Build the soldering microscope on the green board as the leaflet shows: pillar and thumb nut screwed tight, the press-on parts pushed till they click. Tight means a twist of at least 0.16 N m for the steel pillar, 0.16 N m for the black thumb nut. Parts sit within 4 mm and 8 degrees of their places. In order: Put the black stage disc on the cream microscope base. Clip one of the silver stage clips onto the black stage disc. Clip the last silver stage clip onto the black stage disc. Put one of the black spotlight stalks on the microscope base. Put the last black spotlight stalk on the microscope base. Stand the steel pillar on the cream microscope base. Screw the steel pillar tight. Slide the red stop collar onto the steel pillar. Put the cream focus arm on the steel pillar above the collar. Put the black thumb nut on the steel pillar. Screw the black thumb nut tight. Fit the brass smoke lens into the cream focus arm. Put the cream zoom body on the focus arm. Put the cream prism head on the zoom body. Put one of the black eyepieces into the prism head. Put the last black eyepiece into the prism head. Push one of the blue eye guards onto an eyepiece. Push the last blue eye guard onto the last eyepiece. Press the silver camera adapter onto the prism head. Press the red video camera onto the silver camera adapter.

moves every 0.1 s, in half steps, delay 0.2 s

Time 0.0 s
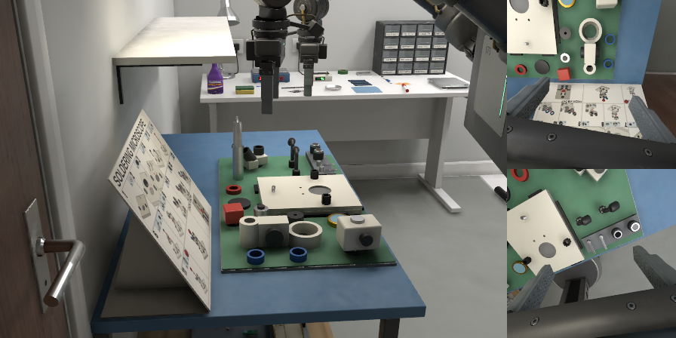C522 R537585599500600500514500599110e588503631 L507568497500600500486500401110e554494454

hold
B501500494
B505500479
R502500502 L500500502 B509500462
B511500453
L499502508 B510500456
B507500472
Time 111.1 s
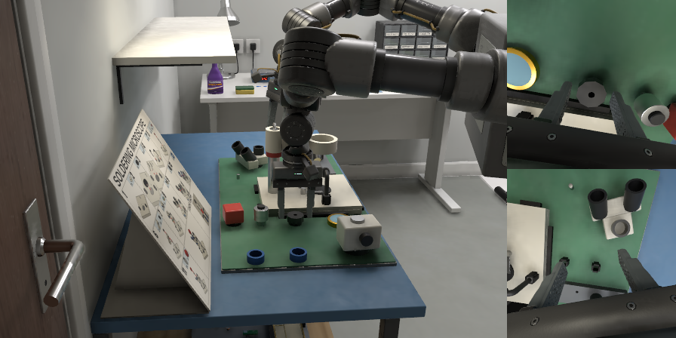C522 R516615607484598493458500591071e581523633 L523642521500600500400500495054e523543468

hold
hold
L500500500500500500473
hold
hold
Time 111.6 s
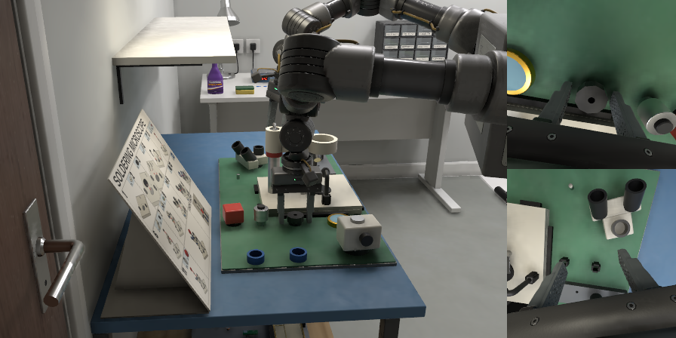C522 R516615607484598493458500591071e581523633 L523645521500600500400500496054e523545468

hold
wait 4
L502488500
L500472500
L497440506500492500500e504454496
L493414511500482500500e508438499
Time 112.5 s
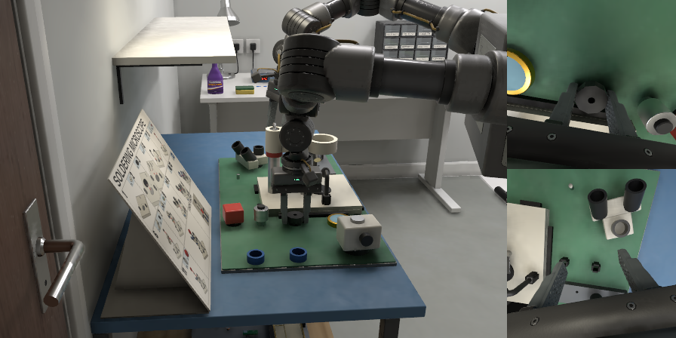C522 R516615607484598493458500591071e581523633 L523645521500600500400500496038e523545468

L489394525500476500500e513426506
L484388532500474500500
L481386540500474500500
L478386546500474500500e534416536
L478388552500474500500e541416549
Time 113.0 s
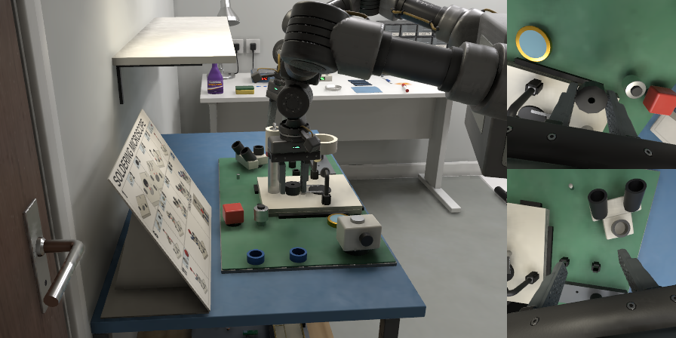C522 R516615607484598493458500591071e581523633 L521624525500600500402500482038e525531469

L479392562500474500500e549420562
L480402570500474500500e554438575
L476414580500474500500e558456589
L478438582500474500500
L483464579500476500500
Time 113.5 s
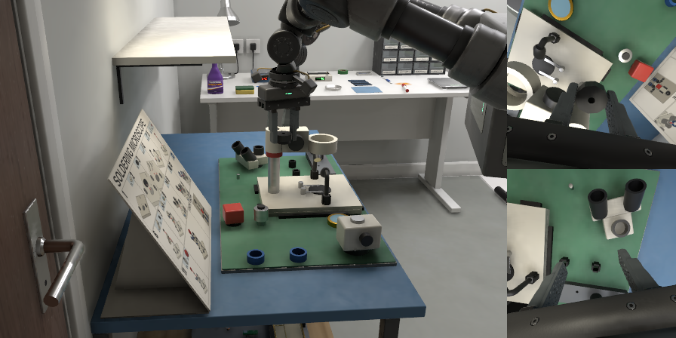C522 R516615607484598493458500591071e581523633 L516598539500600500408500461038e535512481

L489498555500482502500
L494518532500488502500
L495520509
hold
hold
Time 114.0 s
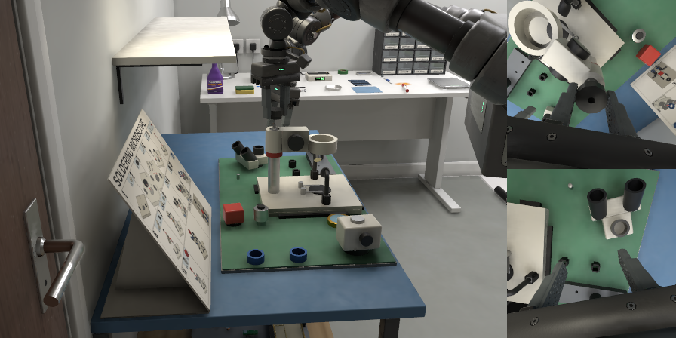C522 R516616607484598493458500591071e581523633 L512591554500600500416500445038e544513500

hold
hold
L500504500
L500506498
L500510498
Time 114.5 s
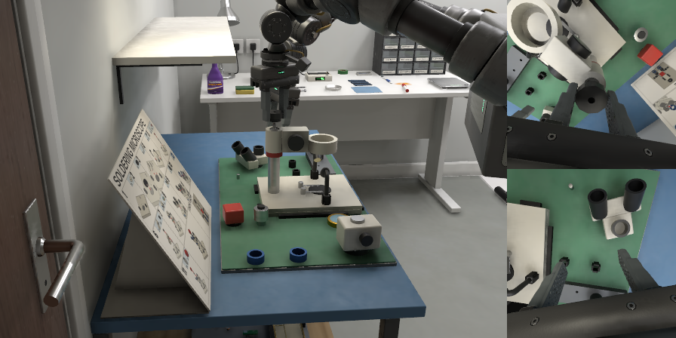C522 R516615607484598493458500591071e581523633 L512592555500600500417500445038e544514501

L500510500
L500516500
L500516500
L500512500
L500506500
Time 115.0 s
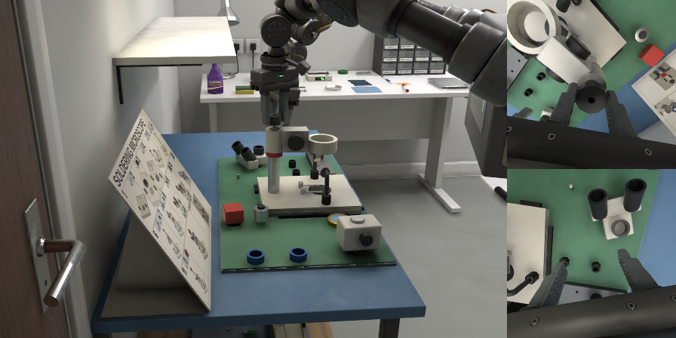C522 R516615607484598493458500591071e581523633 L512595555500600500417500445038e543516500

hold
hold
hold
L502502500500544500500
L502502500500588500500
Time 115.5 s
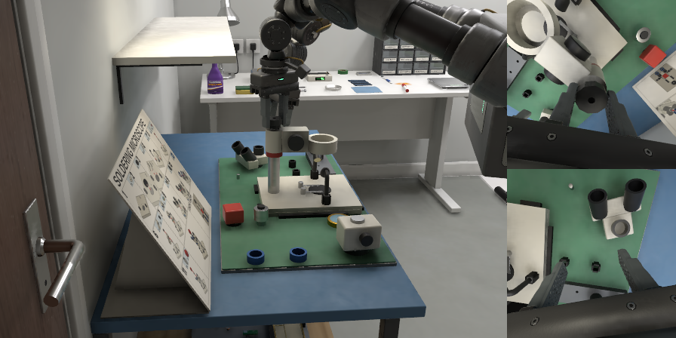C522 R516615607484598493458500591071e581523633 L512596554500600500417500445038e543517500

L502502500500616500500e512474497
L502502500500618500500
L502502500500616500500
L502502500500618500500e506488499
L502502500500616500500e500498498
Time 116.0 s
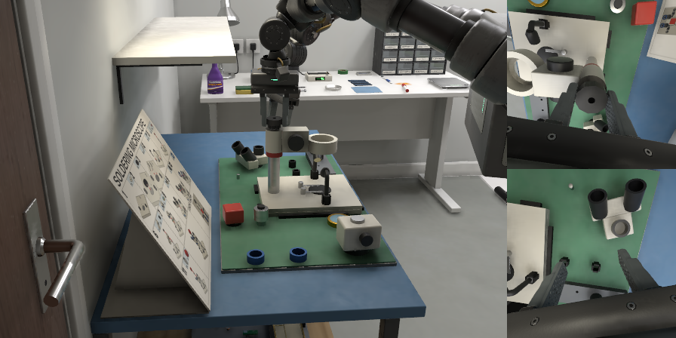C522 R516615607484598493458500591071e581523633 L512596554500600500401500517038e545512500

L502502500500618500500e498500498
L500502500500618500500e500500498
L500502500500612500500e500500498
L500502500500574500500
hold
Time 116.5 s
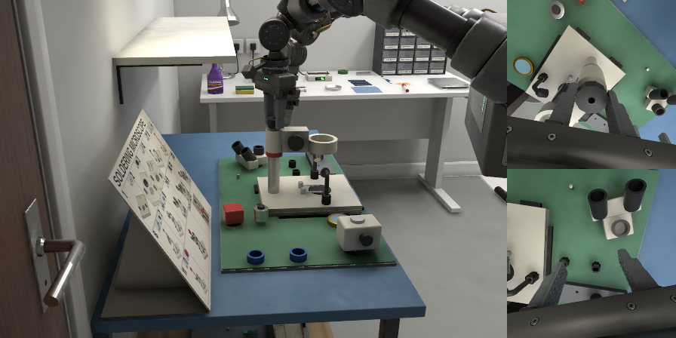C522 R516615607484598493458500591071e581523633 L512596554500600500459500591038e546511500

L500502500500506500500
hold
hold
L500502500500500500510
hold
hold
